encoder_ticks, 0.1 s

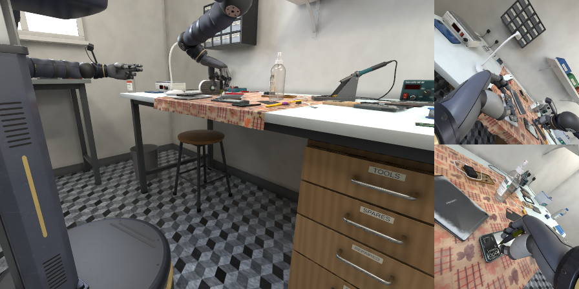R joints 64 27 -93 92 30 -106 128, 549 -187 819, 9 -13 -99, 49 -86 16, 13, tips 15 33 125, 24 61 126, 6 62 126, -10 40 66, -22 39 59. L joints -17 26 7 103 120 -36 -3, 471 229 904, 29 -96 0, -96 -29 0, 35, tips 15 -22 124, 24 -72 125, 6 -72 125, -10 -40 66, -22 -39 59. Torso joints 704. Base. Camera -283 -670 856, 82 49 -29, 52 -86 0
2776,2351,995,3100,2385,838,3505,13,15,33,125,24,61,126,6,62,126,-10,40,66,-22,39,59,1860,2349,2127,3221,3411,1635,2012,35,15,-22,124,24,-72,125,6,-72,125,-10,-40,66,-22,-39,59,704,0,0,2048

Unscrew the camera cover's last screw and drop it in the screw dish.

2775,2350,994,3097,2385,841,3505,4,15,38,125,24,57,126,6,56,126,-10,40,65,-21,39,58,1860,2350,2126,3221,3410,1635,2013,35,16,-22,124,24,-71,125,6,-72,125,-10,-40,66,-21,-39,59,704,0,0,2048
